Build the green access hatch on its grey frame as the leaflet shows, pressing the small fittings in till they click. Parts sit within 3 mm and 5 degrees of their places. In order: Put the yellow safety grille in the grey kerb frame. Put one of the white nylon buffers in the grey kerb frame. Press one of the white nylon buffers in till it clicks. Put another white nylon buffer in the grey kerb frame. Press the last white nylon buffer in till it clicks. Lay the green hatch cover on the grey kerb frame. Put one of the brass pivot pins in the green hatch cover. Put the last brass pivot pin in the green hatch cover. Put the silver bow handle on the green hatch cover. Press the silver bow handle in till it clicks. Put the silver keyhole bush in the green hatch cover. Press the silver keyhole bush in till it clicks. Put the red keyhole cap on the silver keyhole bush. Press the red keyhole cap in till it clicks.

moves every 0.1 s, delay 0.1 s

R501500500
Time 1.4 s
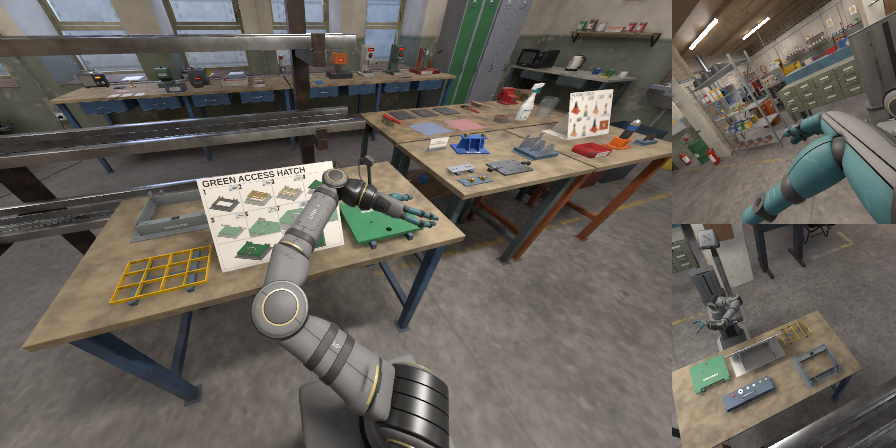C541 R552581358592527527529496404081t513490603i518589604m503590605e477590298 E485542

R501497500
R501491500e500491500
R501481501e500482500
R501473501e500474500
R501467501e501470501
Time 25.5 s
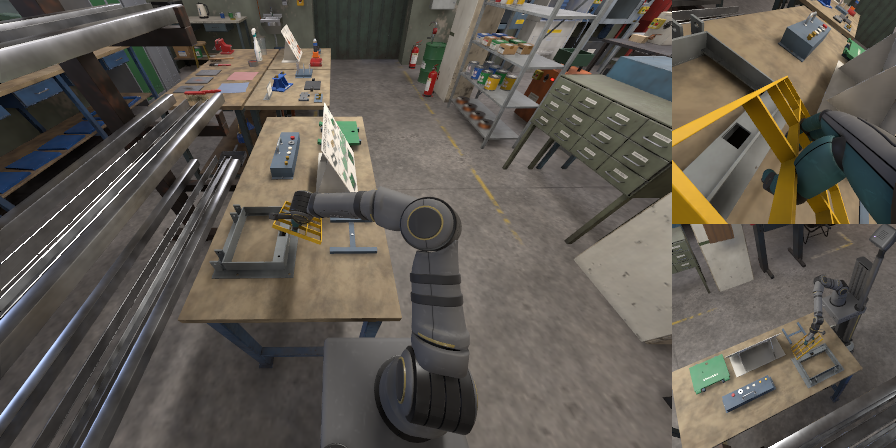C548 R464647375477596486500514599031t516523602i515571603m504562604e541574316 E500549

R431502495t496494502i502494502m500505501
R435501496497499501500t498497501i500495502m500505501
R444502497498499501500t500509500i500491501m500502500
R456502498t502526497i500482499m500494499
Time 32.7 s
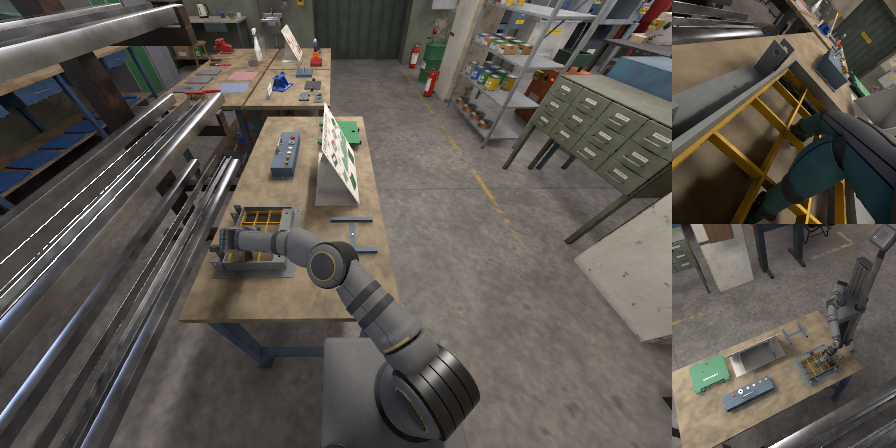C548 R427665372497600504500496600081t513492604i518585605m503586605e500598311 E500549

R503477500
R502468500
R501464500
R501466500
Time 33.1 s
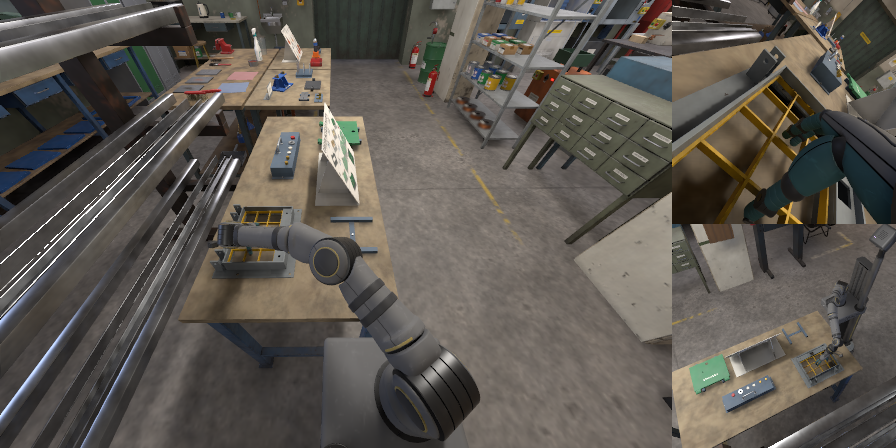C548 R428659371497600504501496600080t513493604i518586605m503586605e502594312 E500549

R501475500
R501485500
hold
hold
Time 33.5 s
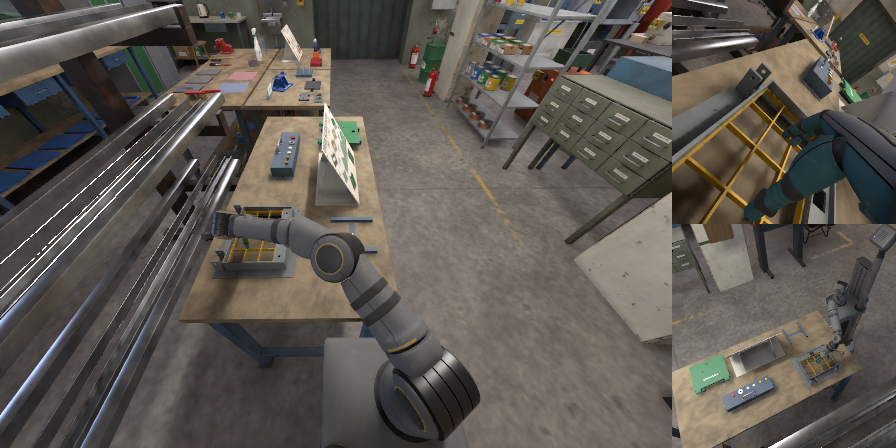C548 R428650371497600504501496600080t513493605i518586605m503586605e503590311 E500549

hold
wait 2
R507488502500500502500
R515477504500500503500
R531467509499500506500
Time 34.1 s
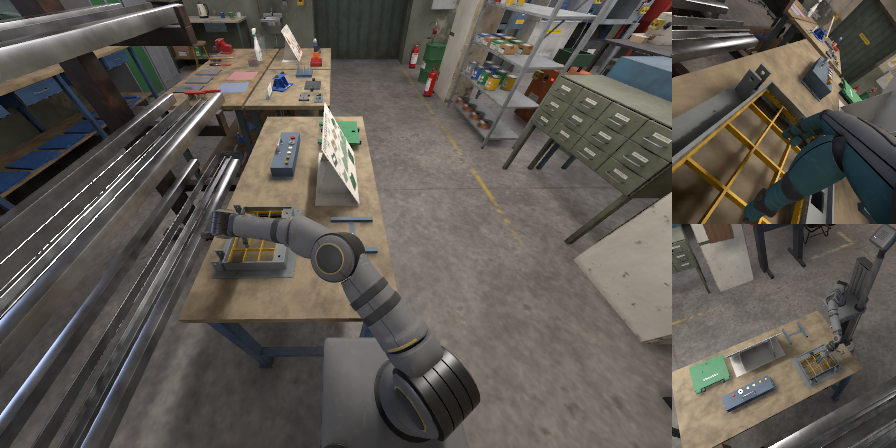C548 R428649371496600504500496600080t513493605i518586605m503586605e504590311 E500549

R546464513499500509500
R559466516499500511500
R565470517500499512500
R568474517500499512500
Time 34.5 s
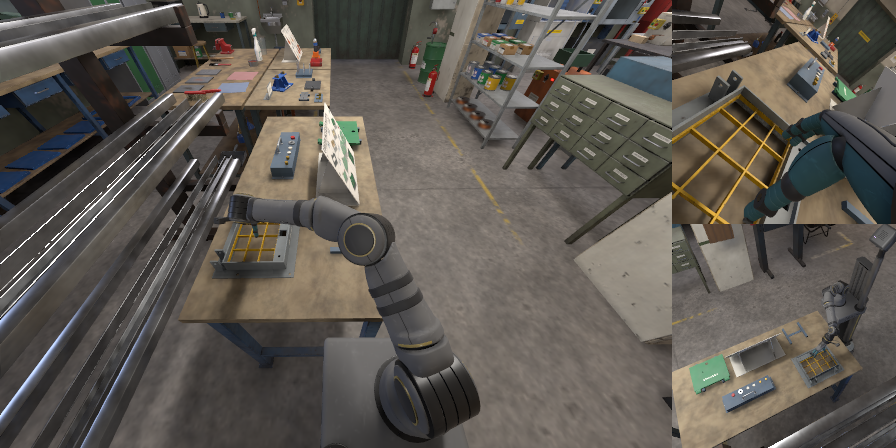C548 R440638375487599504501496600080t513494605i518586605m503586605e519577313 E500549

R569477517499499512500
R570480518499500513500
R571482518499500513500
R571483519499500513500
